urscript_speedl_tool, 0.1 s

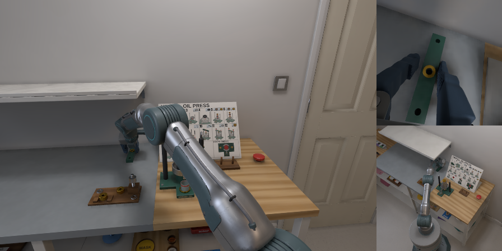R -291 494 964, -6 81 58, 100 0 10, 43. Base. Camera 515, 0 35 94, 100 1 0

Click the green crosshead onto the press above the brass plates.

speedl(in_tool([0.001, -0.011, 0.001, 0.00, 0.00, 0.00]), a=5)
rq_move(197)
set_base([0.000, 0.000, 0.00])
